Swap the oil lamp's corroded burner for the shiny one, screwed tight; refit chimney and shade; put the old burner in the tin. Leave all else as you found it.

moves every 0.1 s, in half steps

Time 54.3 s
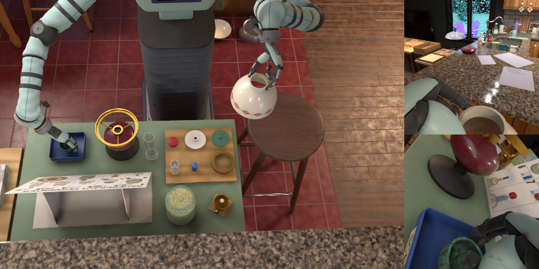C563 R385848411500600500590500456069t512498604i518581606m503580605e371778486 L552743417453570446424500565033t513493605i512431605m505462552e602756494

hold
Rt500501500 Lt501471494
Ri500499500
hold
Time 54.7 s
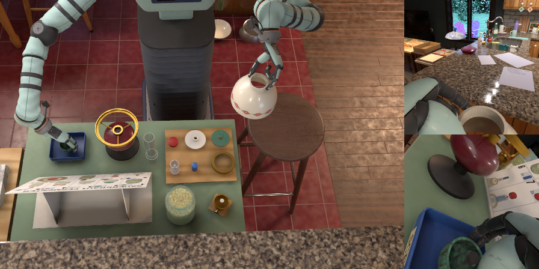C563 R385848411500600500590500456066t512500605i518579606m504578606e371778486 L552743417453570446424500565033t513493604i512431605m505462552e602756494

R500492502
R500466502
R502436502
R507416505500504500500e472448515
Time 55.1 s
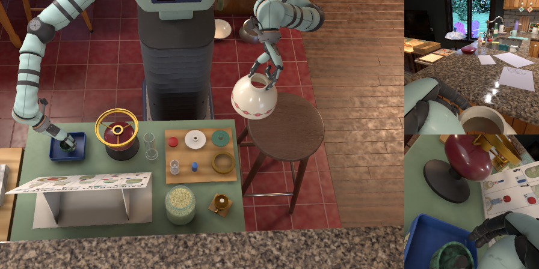C563 R385842411500600500590500456066t512500605i518578606m504578606e368774487 L552743417453570446424500565033t512493604i512431605m505462552e602756494

R515408506500510500500e470440518
R527408507500518498500e471440521
R535412508500526498500
R541414507500530498500
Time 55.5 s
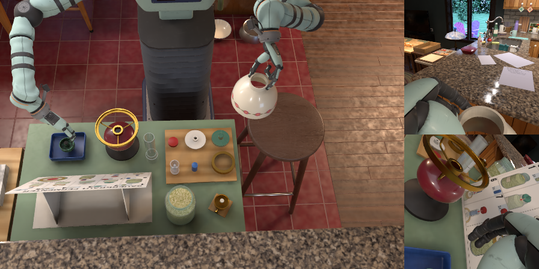C563 R390822412500600500583500445066t512500605i518578606m504578606e361760493 L552743417453570446424500565033t512493604i512431605m505462552e602756494

R543420507500530498500
R537432507500524498500
R528448505500518500500
R516468504500510500500
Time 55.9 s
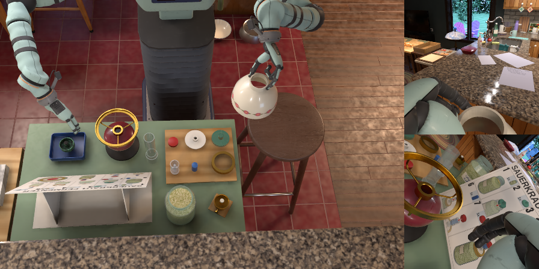C563 R398808413500600500571500430066t512500605i518578606m504578606e359750496 L552743417453570446424500565033t512493604i512431605m505462552e602756494

hold
R500498502500500498500
R500498502
B500500501
